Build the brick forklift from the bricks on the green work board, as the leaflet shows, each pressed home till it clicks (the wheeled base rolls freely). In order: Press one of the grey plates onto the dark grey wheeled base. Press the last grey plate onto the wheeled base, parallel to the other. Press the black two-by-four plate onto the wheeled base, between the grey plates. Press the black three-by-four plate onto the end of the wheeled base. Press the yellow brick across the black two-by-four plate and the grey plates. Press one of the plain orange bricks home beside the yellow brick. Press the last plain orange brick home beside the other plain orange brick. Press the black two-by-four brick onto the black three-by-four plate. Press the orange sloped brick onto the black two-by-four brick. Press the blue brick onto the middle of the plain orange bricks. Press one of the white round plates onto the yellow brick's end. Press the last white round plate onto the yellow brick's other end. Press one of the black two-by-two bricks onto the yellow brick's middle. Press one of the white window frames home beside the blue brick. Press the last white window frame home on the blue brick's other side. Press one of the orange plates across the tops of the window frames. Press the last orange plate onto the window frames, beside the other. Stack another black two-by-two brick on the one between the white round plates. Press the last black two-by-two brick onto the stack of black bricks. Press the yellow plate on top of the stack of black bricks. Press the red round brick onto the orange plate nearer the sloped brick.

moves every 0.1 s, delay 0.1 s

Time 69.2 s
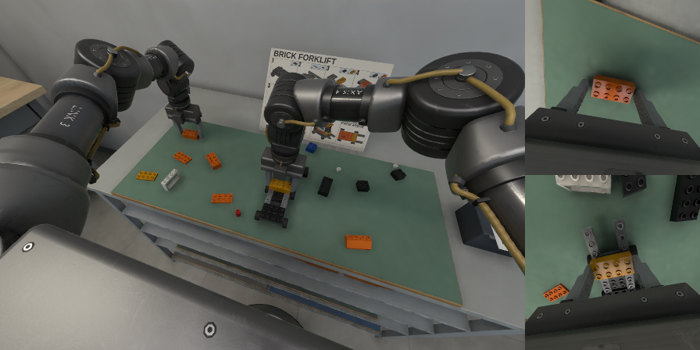C551 R515629346500600500595500470062e562538312 L431638413500600500597500476078e426550354 E519552

hold
R500506500 L500501502500500500460
R500501500500500500500 L500501502500500500460
R501500501 L500501502499500500460
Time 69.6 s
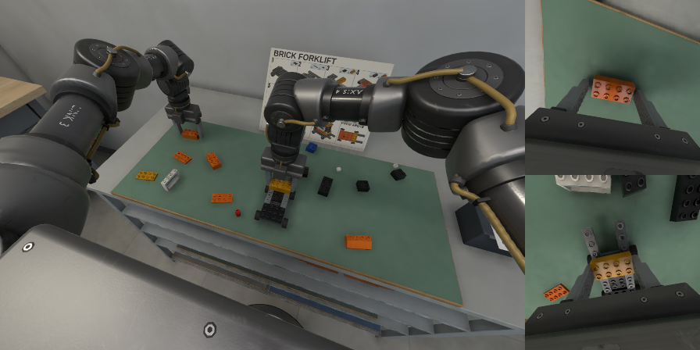C551 R515628345500600500595500470062e562538312 L431638413500600500597500476064e426550354 E519552

R500500500500499500510 L500500501500500500460
R500500499500499500508 L500500499500500500490
L500500499500500500490
L500500499500500500490
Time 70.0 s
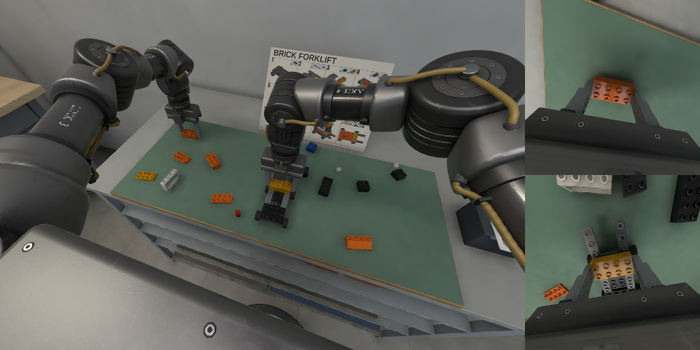C551 R515628345500600500596500471070e562538312 L431638413500600500597500476062e426550353 E519552

L501500500
hold
hold
hold
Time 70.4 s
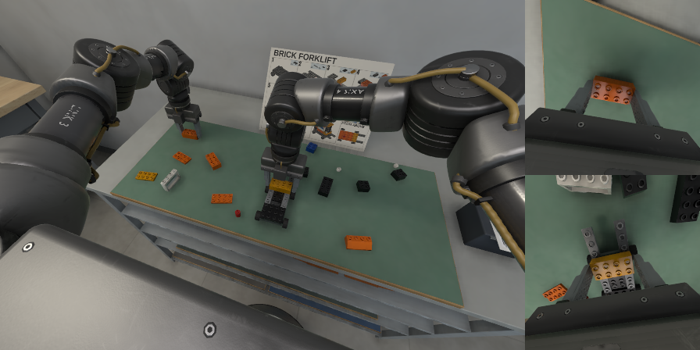C551 R515629345500600500596500471070e562538312 L431638413500600500597500476062e426550353 E519552

hold
R501492500 L503493497
R503483498500499500500 L508486492
R510473492500498500500 L519480482
R520469484500496500500e526469494 L530481470499501500500
R533474475500496500500e539466491 L539481462
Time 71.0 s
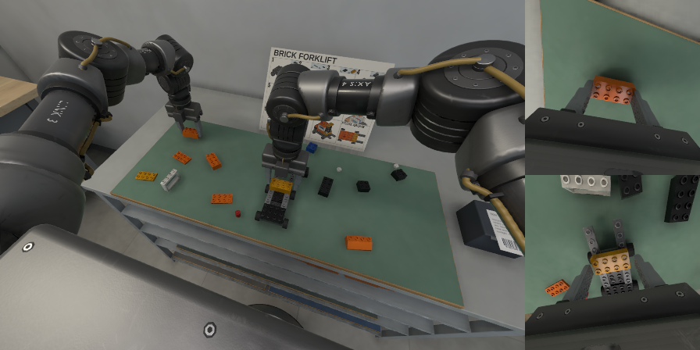C551 R518622343500600500596500472070e568531310 L436633409500600500597500476062e419543351 E519552

R542483467500495500500e549473489 L545484458
R547492463499495500500e555485488 L547486457500501500500e491484496
R549496462499495500500e556491486 L547488456e500482498
R549497463499495500500e554493483 L547489456e506484500
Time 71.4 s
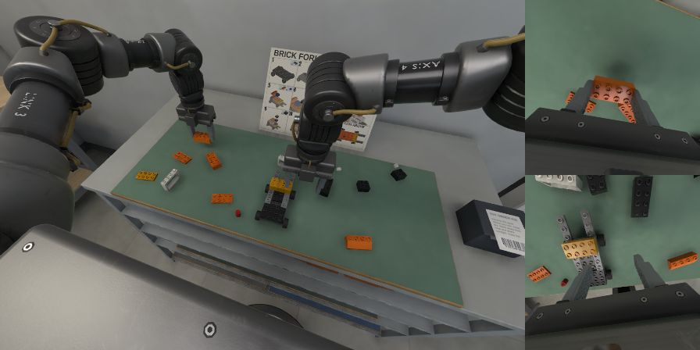C551 R533616331500600501598500479070e587523306 L453627393500600501597501474062e415537350 E519552

R548498462500495500500e552494480 L546489455499501499500e513485501
R548499462499495500500e551496478 L547489455e519483502
R548501462499496500500e549498476 L546489455499501500500
R548503463499496500500e548500474 L547490456499501500500
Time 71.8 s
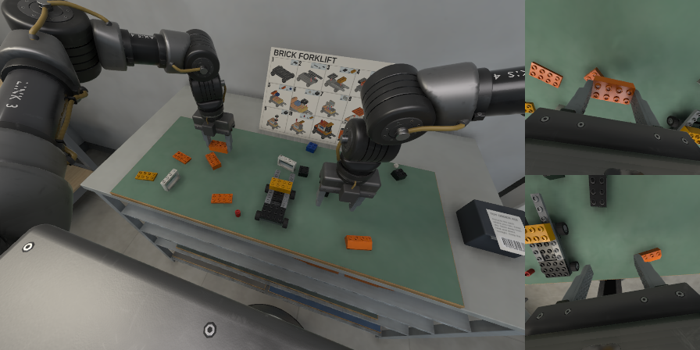C551 R551615317500600501599500485070e607521298 L470623377500600501596500473062e421531350 E519552

R547505463500495500500e545503472 L547491456
R543508466500495500500e542505473 L547492457499501500500e537489502
R538512469499495500500 L546494456e543484501
R528515478499496500500 L547495455499501500500e545487500
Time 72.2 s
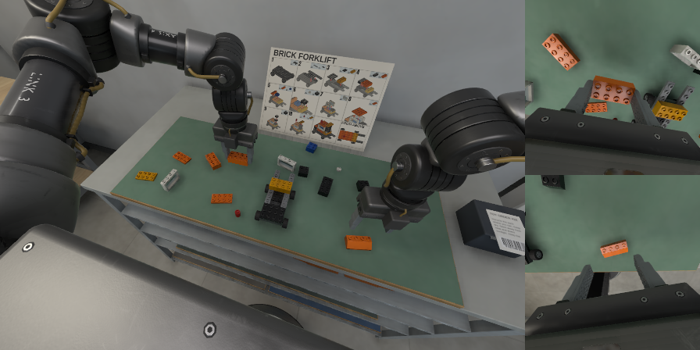C551 R568617304500600501600500491070e624523287 L488619360500600501596500472062e435526352 E519552

R517516487 L546498455e546493499
R507511495500499499500 L544500458500501500500
R501505499500499499500 L539503463500501500500
L530506471
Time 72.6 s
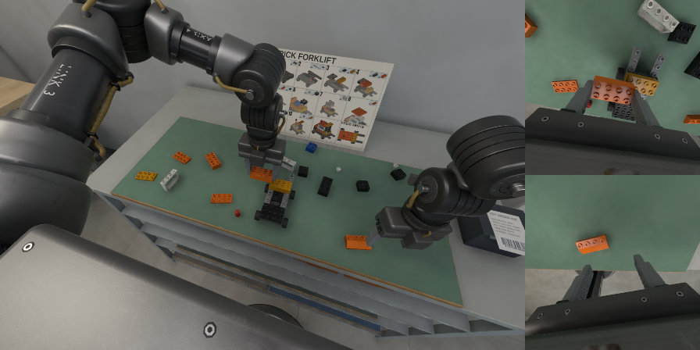C551 R575622299500600500600500494070e627527285 L507619342499600501596501471062e452525351 E519552

L520507480499501499500
L511505490
hold
R499499500 L500501500
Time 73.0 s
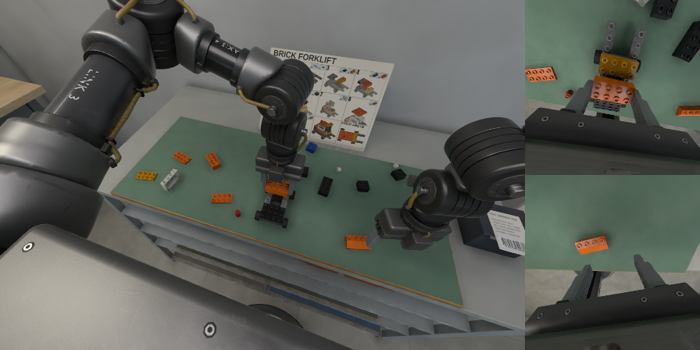C551 R575622299500600500600500495070e627527286 L513621337500600500595500470062e459527351 E519552

hold
hold
hold
L500502500
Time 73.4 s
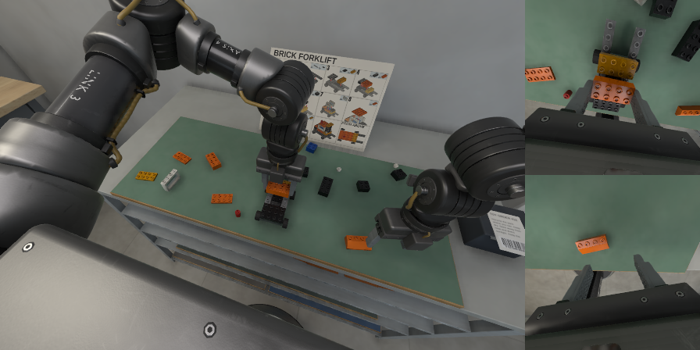C551 R575622299500600500600500495070e627526286 L513621337500600500595500470062e459527351 E519552

L500505499
L500512499
L500518499
L500515501
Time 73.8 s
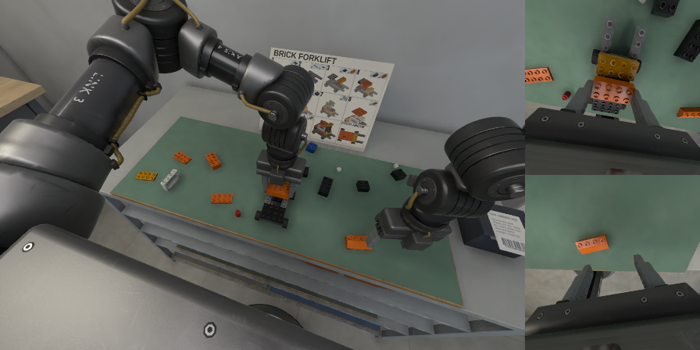C551 R575622299500600500600500495070e627526286 L513625337500600500595500470062e459530351 E519552

L500508501
R500500500 L500503501
L500504500
hold
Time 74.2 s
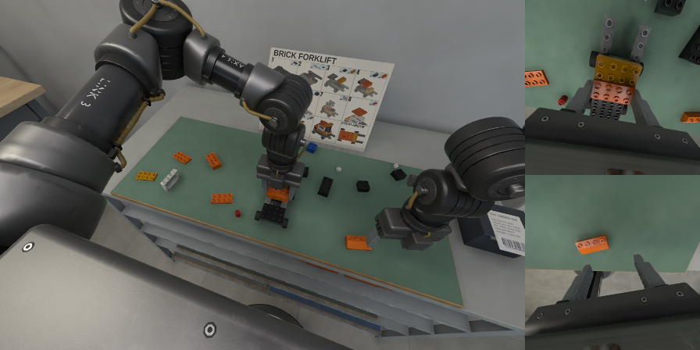C551 R575622299500600500600500495070e627526286 L513628337500600500595500470062e460532351 E519552

hold
hold
L500505500
L500508500500500501500
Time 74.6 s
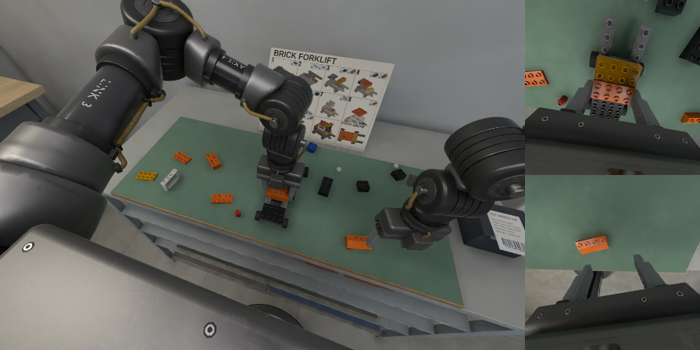C551 R575622299500600500600500495070e627527286 L513628337500600500595500470062e460532352 E519552

L500512500
L500515500
L500514500499500500500
hold
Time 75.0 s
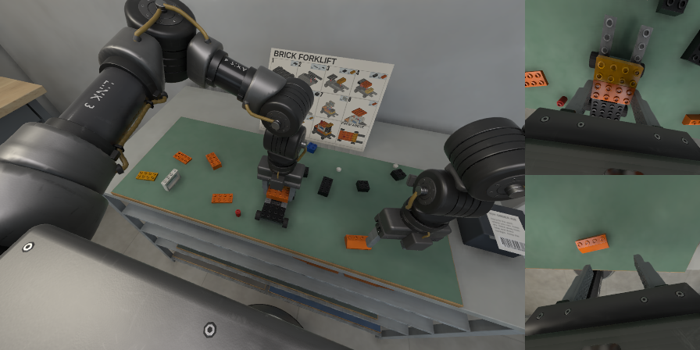C551 R575622299500600501600500495070e628527286 L513629338499600500595501470062e461533352 E519552

hold
hold
L500506500
L500501500
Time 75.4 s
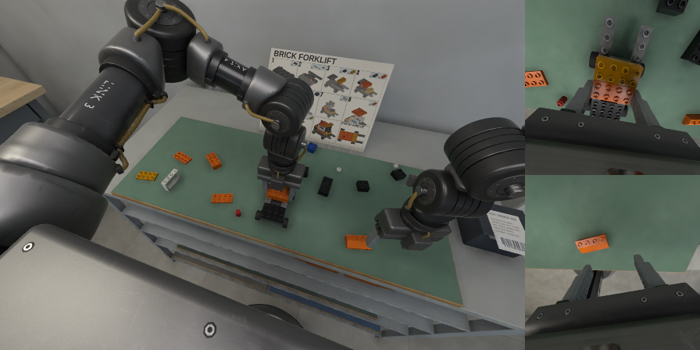C551 R575622299500600500600500495070e628527286 L513629338499600500595501470062e461533352 E519552

L500500501500500499500
L500500500500500499510
L500500499500500500508
hold
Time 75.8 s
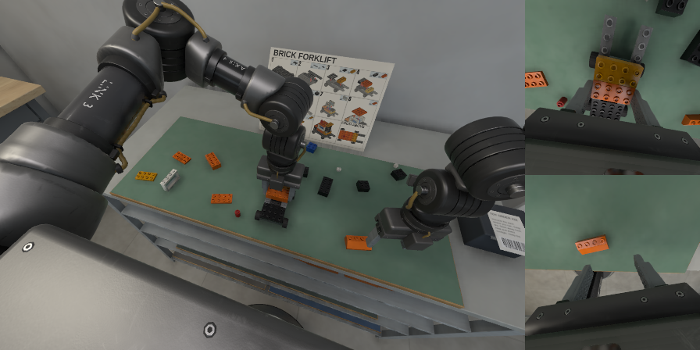C551 R575622299500600500600500495070e627526285 L513628337500600500595500470070e460533351 E519552

hold
hold
hold
hold
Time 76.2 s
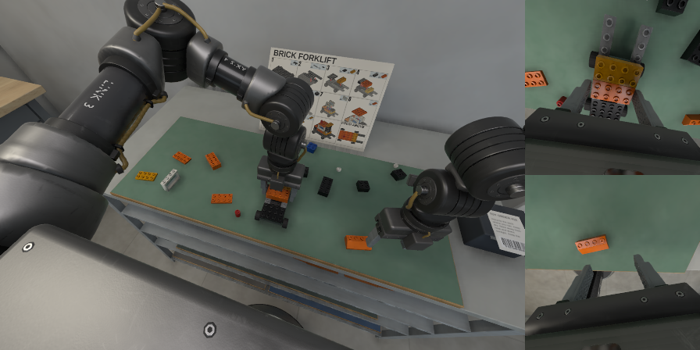C551 R575622299500600500600500495070e627526285 L513629337499600500595501470070e461533351 E519552

L499491500
L497482502500500499507e493484498
L487474510500503499500
L475474518499507500500
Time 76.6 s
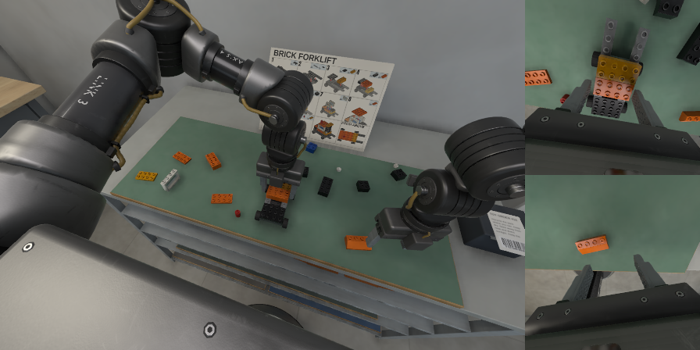C551 R574622299500600500600500495070e627526285 L511623338500600500595500469077e457528351 E519552

L462483528500512500500
L454495534500515500500
L450503538500517500500
L450505538500517500500e453500498
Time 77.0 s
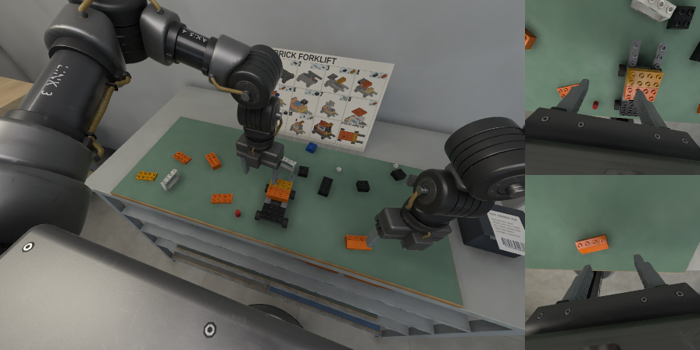C551 R575622299500600500600500495070e627527285 L495619350500600500588500453077e440525352 E519552

L450505538500518501500
L450505537500518501500
L450505537500518500500
L450507538500517500500
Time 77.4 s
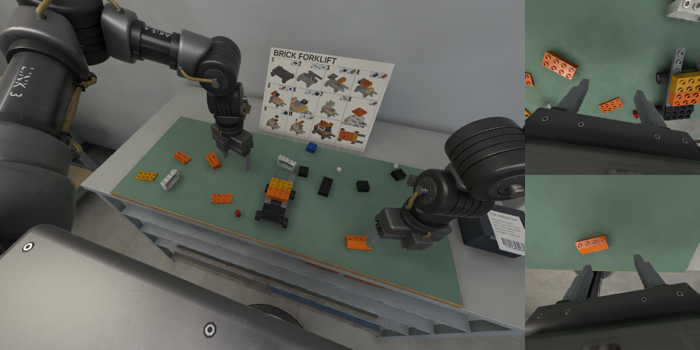C551 R574622299500600500600500495070e627526286 L474621366500600499572499431077e423526350 E519552

L453510536501517500500
L459512531501517500500
L470514522501516500500
L481514514500512501500e491514500
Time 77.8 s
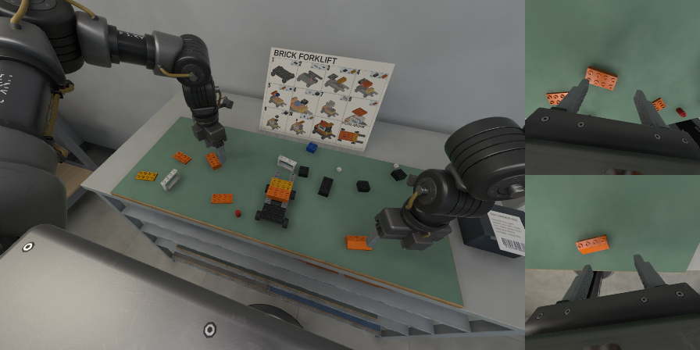C551 R575622299500600500600500495070e628526285 L459626377500600500556500417077e413529348 E519552

L492510506500507501500
hold
hold
hold
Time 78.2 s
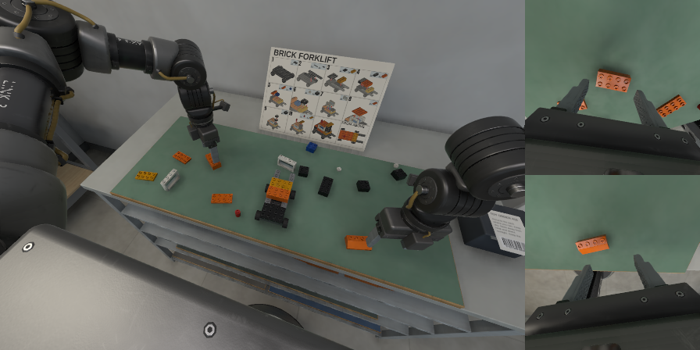C551 R575622299500600500600500495070e627526285 L458628378500600500553500415077e412531348 E519552

hold
hold
L500506500
L500511500
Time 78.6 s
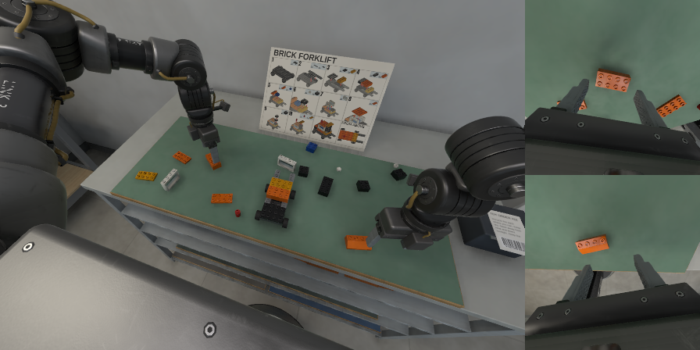C551 R575622299500600500600500495070e627526285 L458629378500600500553500415077e412532348 E519552

L500518500
L500521500
L501520500
L500515500
